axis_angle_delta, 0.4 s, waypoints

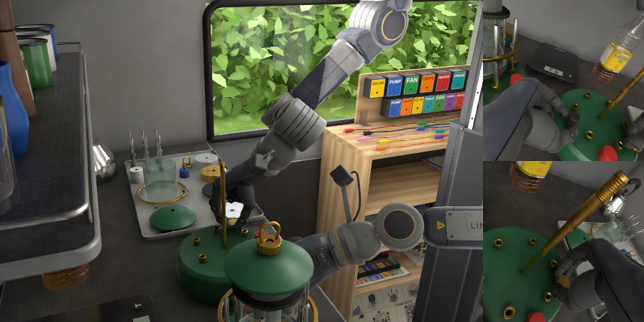R 526 -93 73, 1 0 -100, 56 -83 1, 12, tips 18 36 122, 24 59 124, 7 68 126, -10 43 56, -22 42 51. L 550 26 64, 22 -81 -55, -97 -25 -1, 9, tips 19 -29 124, 17 -61 124, 6 -44 73, -10 -40 64, -21 -39 58. Base. Camera 858 524 503, -45 -80 -40, -87 50 0

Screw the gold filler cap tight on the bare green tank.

right position: 0.2 0.0 0.0; rotation: 0.18 -0.98 -0.07 0.4; gripper: 0.0; thumb: 0.1 1.2 -0.5; index: -0.1 -0.2 -0.1; middle: -0.1 -0.9 -0.3; ring: 0.0 0.0 0.0; little: 0.0 0.0 0.0
left position: 0.0 0.1 -1.3; rotation: 0.78 0.59 0.19 1.8; gripper: 1.0; thumb: -0.4 -0.1 0.0; index: -0.2 -0.4 0.1; middle: 0.0 0.0 0.0; ring: 0.0 0.0 0.0; little: 0.1 0.0 -0.1
base: 0.0 0.0 0.0
